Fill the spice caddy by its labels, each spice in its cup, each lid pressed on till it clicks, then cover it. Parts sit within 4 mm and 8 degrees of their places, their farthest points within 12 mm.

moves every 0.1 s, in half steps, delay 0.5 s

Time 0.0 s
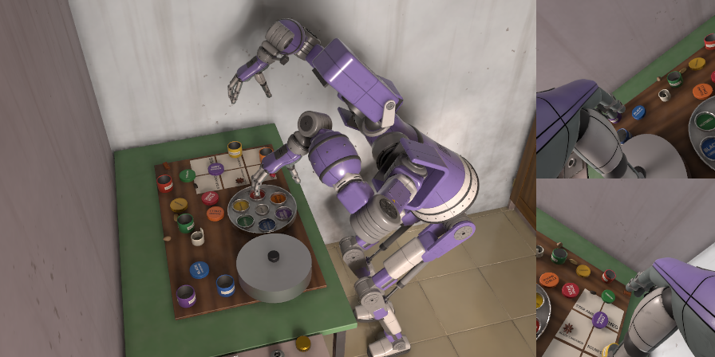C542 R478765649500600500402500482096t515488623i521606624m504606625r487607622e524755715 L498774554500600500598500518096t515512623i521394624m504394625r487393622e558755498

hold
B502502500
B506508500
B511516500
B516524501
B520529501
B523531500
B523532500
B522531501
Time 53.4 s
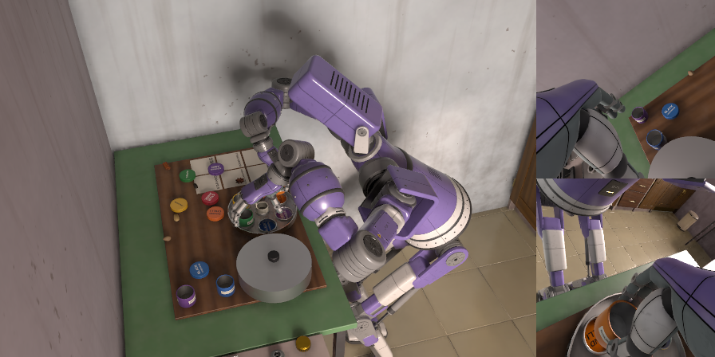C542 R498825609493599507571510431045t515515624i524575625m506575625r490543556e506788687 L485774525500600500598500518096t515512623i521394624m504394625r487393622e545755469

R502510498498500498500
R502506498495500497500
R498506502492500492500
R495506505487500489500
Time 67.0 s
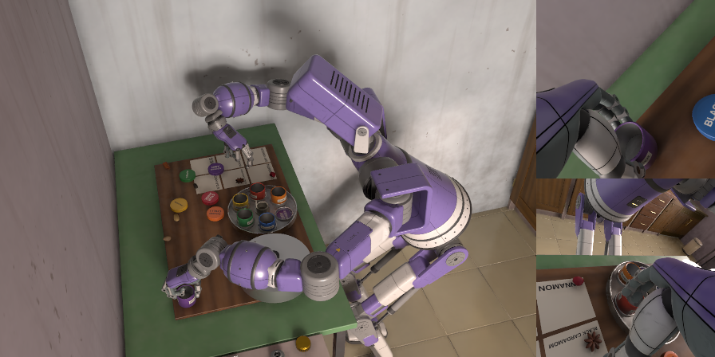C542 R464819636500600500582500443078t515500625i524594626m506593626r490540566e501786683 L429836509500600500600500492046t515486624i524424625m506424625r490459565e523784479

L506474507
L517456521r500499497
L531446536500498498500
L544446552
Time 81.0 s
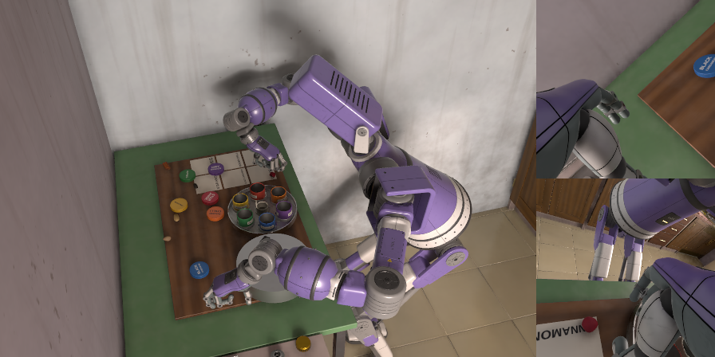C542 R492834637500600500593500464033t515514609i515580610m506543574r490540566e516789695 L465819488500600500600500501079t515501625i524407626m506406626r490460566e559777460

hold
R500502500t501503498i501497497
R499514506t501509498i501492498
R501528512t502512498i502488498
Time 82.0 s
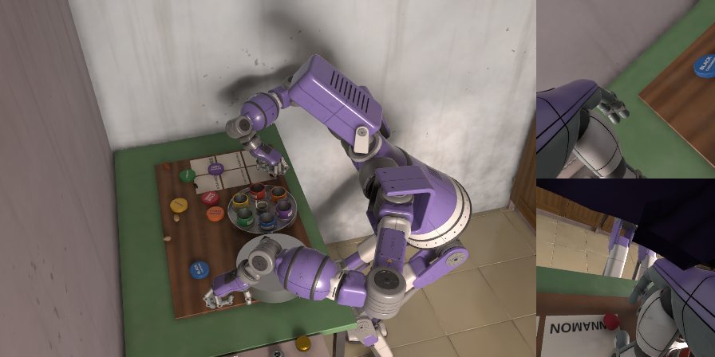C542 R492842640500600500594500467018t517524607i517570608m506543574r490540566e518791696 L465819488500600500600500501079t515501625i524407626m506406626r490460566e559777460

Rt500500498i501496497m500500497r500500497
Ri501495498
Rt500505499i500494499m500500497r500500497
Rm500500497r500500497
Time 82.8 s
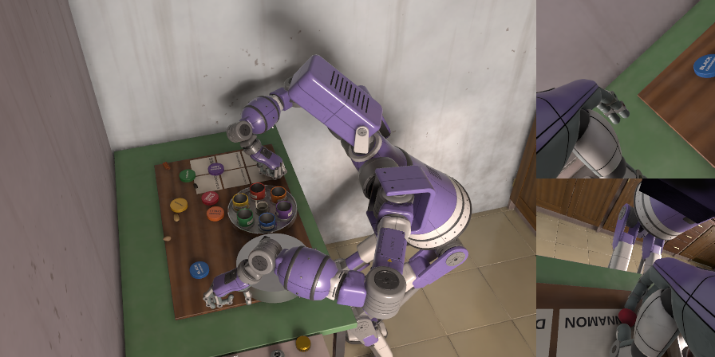C542 R492846641500600500594500467009t517527606i519559606m506543571r490540563e518792697 L465819488500600500600500501079t515501625i524407626m506406626r490460566e559777460

R501478496500502500500m500500497
R502458489500506500500t500501498m500501498
R503440479500512500500m500501498r500501499
R506434456500524500500m500501499
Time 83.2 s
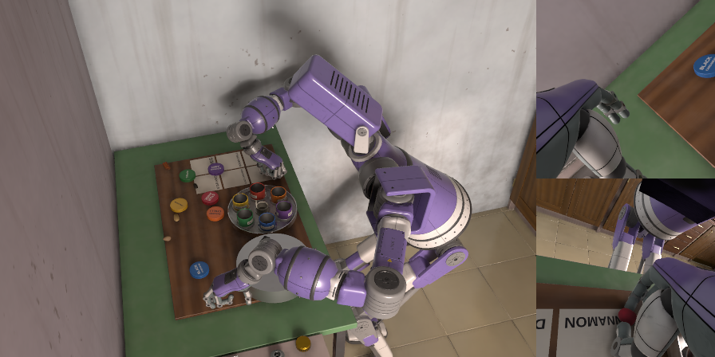C542 R492846641500600500594500467007t518530607i518560609m506543567r490541559e518792697 L465819488500600500600500501079t515501625i524407626m506406626r490460566e559777460

R509442439500534500500t499501499i501494497e486484493
R511460428500538498500e484486491
R513482428500540498500e485500489
R513500428498540500500e487506489
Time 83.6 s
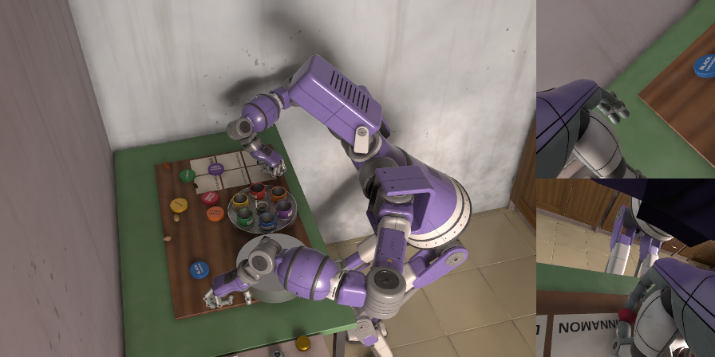C542 R492839640500600500593500464008t518529606i518560609m506544564r490542557e518790697 L465819488500600500600500501079t515501625i524407626m506406626r490460566e559777460

R511512430498538500500m500500501
R509518439498534500500
R507522449498528500500r500500501
R505522468498518500500
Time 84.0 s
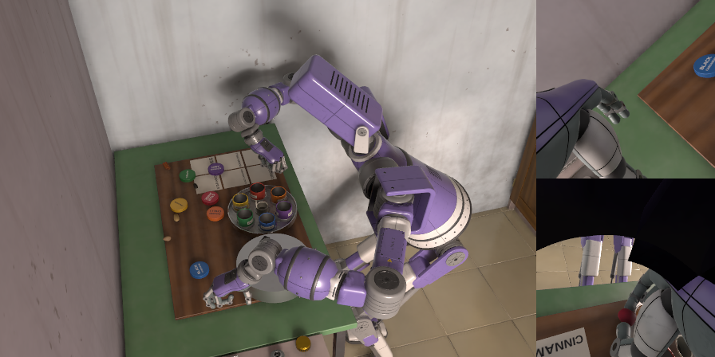C542 R495829625500600501580500439009t517528607i518560608m506545563r490542556e515789695 L465819488500600500600500501079t515501625i524407626m506406626r490460566e559777460

R504518481500512500500
R502510491
hold
hold
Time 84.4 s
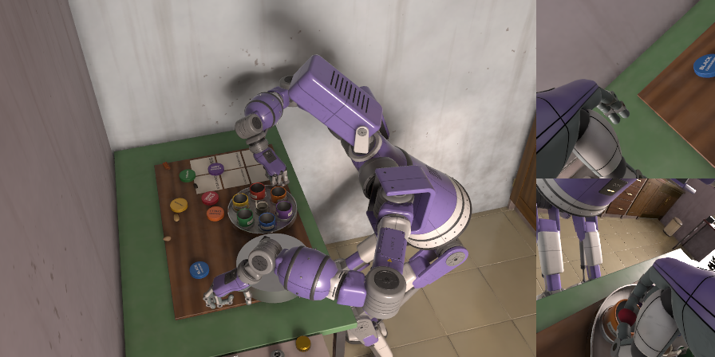C542 R497831613500600500564500423009t517528607i518560608m506545564r490542556e512791693 L465819488500600500600500501079t515501625i524407626m506406626r490460566e559777460

hold
Rt500501500i501497499
R500498498t499500500i500499500
Rt500499500i500501500
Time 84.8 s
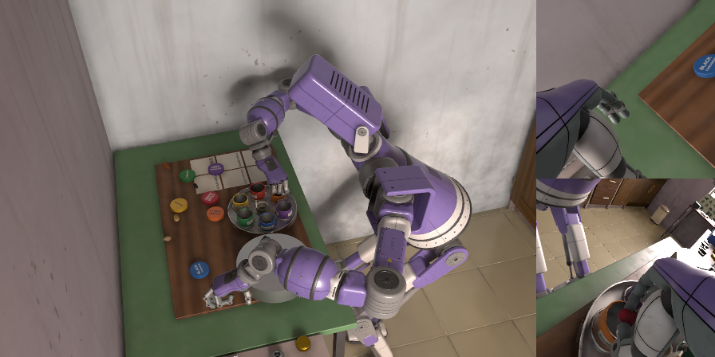C542 R497834609500600501558500419009t517528607i518560608m506545564r490542557e512792692 L465819488500600500600500501079t515501625i524407626m506406626r490460566e559777460

R500498498t500498500i500502500
R500498500t500497500i500502499
R500494500t500497499i500502499
R498482500500502500500t499492501i498510499m500499504r500499503
R492472502500506500500t498491501i498513500m500499507r500499505
R479476507500516500500t499494500i499510500m500499507r500499506
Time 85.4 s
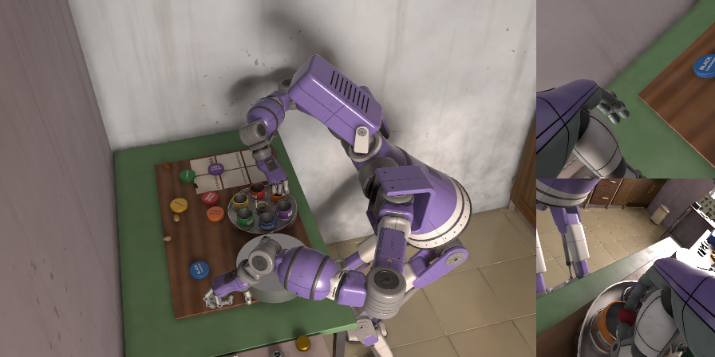C542 R497834609500600500558500419011t517527607i518561609m506545564r490542557e512792692 L465819488500600500600500501079t515501625i524407626m506406626r490460566e559777460

R464486514500526500500t500499499m500500505r500499505
R453494517500534500500m500500503
R449496518500538500500m500500502r500500502
R447496518500540500500r500500501
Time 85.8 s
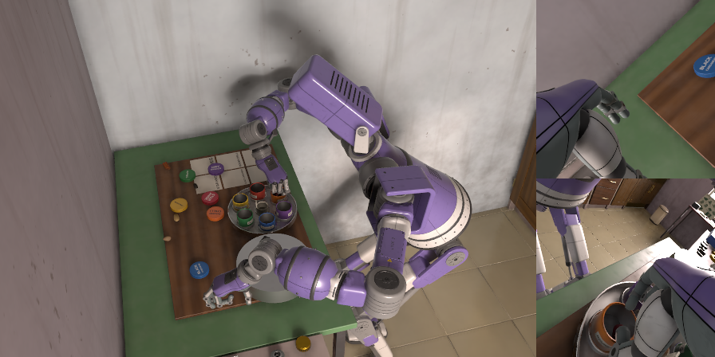C542 R497831609500600500557500418023t516519608i517571608m506544568r490541560e512791692 L465819488500600500600500501079t515501625i524407626m506406626r490460566e559777460

R447496518500538500500m500500501
R447498518500538502500e512490510
R447498518500540502500e510486508
R447498518500540500500
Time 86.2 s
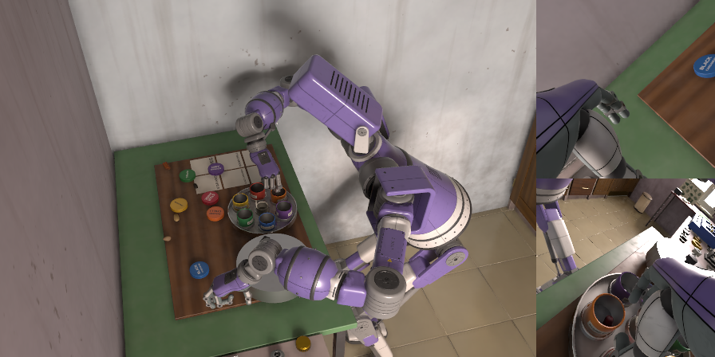C542 R489829611500600500540500408027t516518607i516575608m506543573r490540565e514789694 L465819488500600500600500501079t515501625i524407626m506406626r490460566e559777460

R449500518498538500500
R447500518500538502500
R447500518500538502500
R448498516500538500500
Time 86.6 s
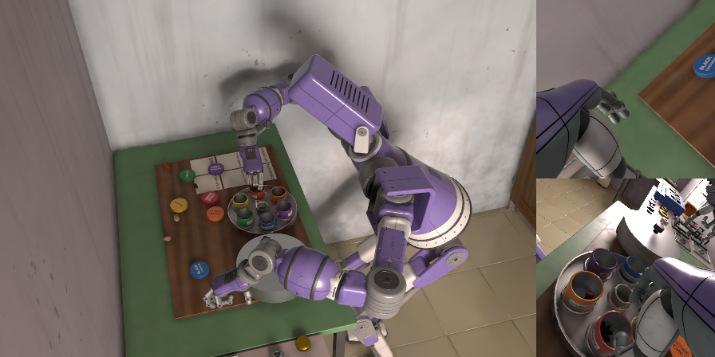C542 R478828615500600500512500401027t516518607i516575608m506543574r490540566e517787696 L465819488500600500600500501079t515501625i524407626m506406626r490460566e559777460

R449500518500540500500
R447500518500540502500
R447502518500540502500
R448504516500538502500
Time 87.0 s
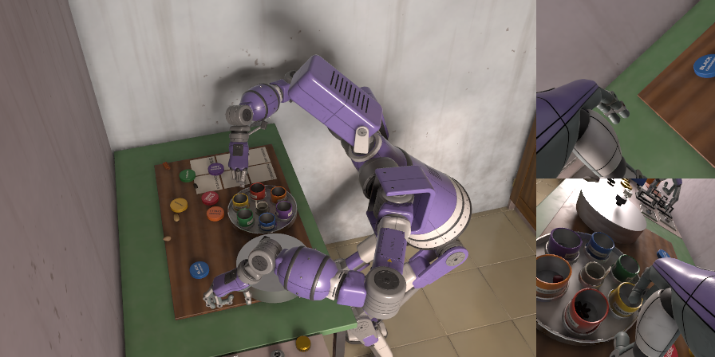C542 R465828620500600500480500402027t516518607i516576608m506543574r490540566e517787697 L465819488500600500600500501079t515501625i524407626m506406626r490460566e559777460

R448506516500538500500
R447508518500540500500
R447510518500538502500
R449512518500538502500
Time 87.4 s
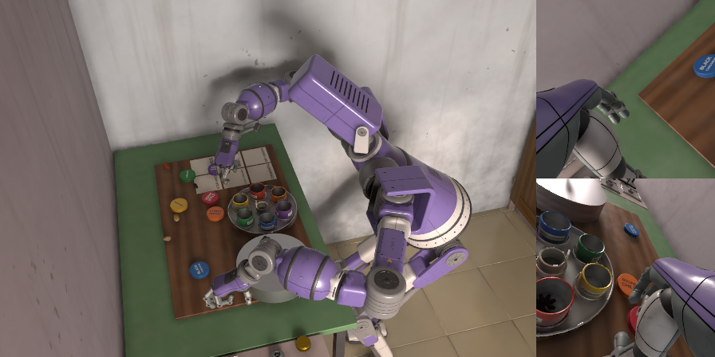C542 R455828623500600500455500411027t516518607i516576608m506543574r490540566e516787696 L465819488500600500600500501079t515501625i524407626m506406626r490460566e559777460

R449514518500540500500
R447518518500540500500e480500484
R449522518500538502500
R454522516500534502500
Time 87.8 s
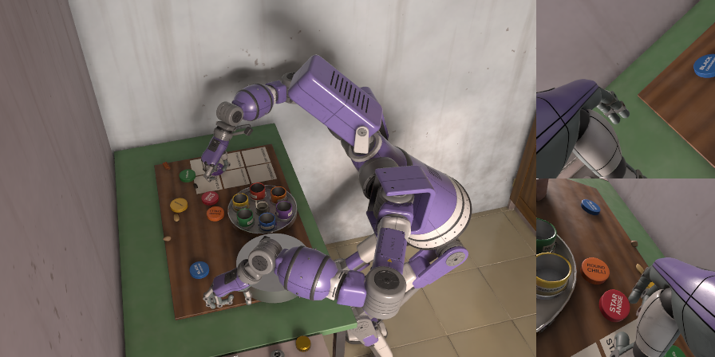C542 R444829627500600500432500427027t516518607i516576608m506543574r490540566e514788694 L465819488500600500600500501079t515501625i524407626m506406626r490460566e559777460

R462524513502528502500
R471522508502520502500
R481518506500514500500
R491508504
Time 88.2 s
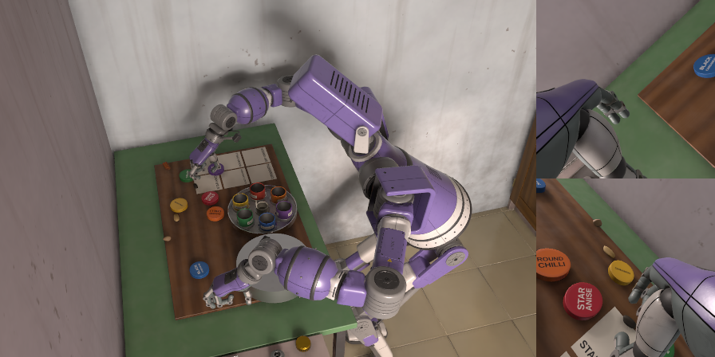C542 R431833631500600499412500453027t516518607i516576608m506543574r490540566e510789691 L465819488500600500600500501079t515501625i524407626m506406626r490460566e559777460

hold
R500500500500500502500
hold
hold
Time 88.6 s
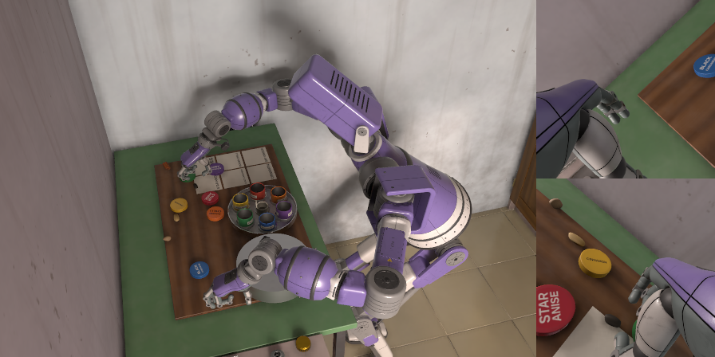C542 R424838633500600500405500468027t516518607i516576608m506543574r490540566e507791688 L465819488500600500600500501079t515501625i524407626m506406626r490460566e559777460

R501512496t500503500i500497500
R500528492500498500500t501505500i501495500
R500536490500496498500i501495500
R500536492i500495500
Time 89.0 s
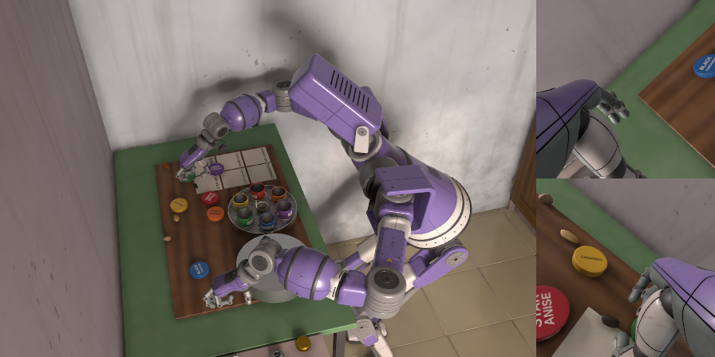C542 R424838633500600500405500469027t516518607i516576608m506543574r490540566e507791688 L465819488500600500600500501079t515501625i524407626m506406626r490460566e559777460

R501524494500498500500i500495500
R500514500t500501500i500495500
Rt500503500i501495500
R500502500t500504500i501495500
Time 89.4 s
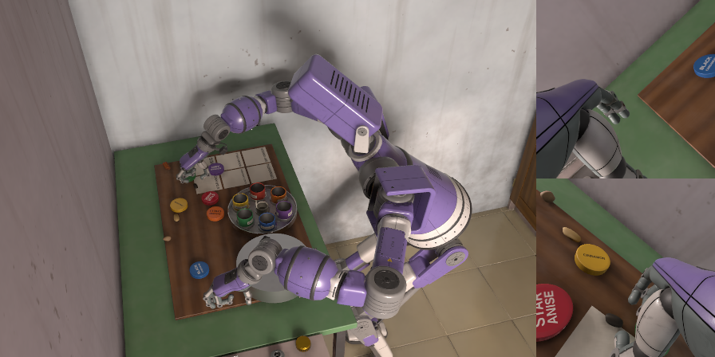C542 R424843632500600500405500467020t517522607i517571608m506543574r490540566e506793687 L465819488500600500600500501079t515501625i524407626m506406626r490460566e559777460

Rt501504500i501495500
Rt500504500i500495500
Rt500504500i500495500
Rt500504500i500495500
